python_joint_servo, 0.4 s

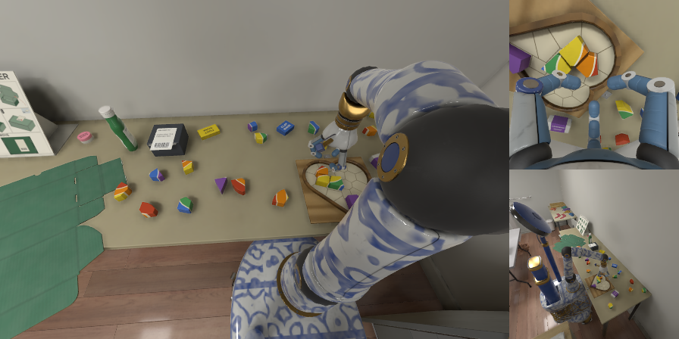R joints -2 -1 -21 116 0 66 -24, 379 -113 65, -1 0 -100, 100 8 -1, 43, tips 0 -29 132, 25 15 132, -25 15 133. Torso joints 242. Base. Camera 13 147 535, 59 -4 -81, -6 -100 0
arm.servo_j([-0.031, -0.017, -0.369, 2.016, -0.004, 1.149, -0.420])
arm.gripper.move(0.043)
arm.move_thumb(0.000, -0.029, 0.132)
arm.move_index(0.025, 0.015, 0.132)
arm.move_middle(-0.025, 0.015, 0.133)
torso.move(0.242)
base.move(0.000, 0.000, 0.000)

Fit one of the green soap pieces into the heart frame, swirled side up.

arm.servo_j([0.051, 0.285, -0.346, 1.675, 0.097, 1.200, -1.049])
arm.move_index(0.025, 0.014, 0.132)
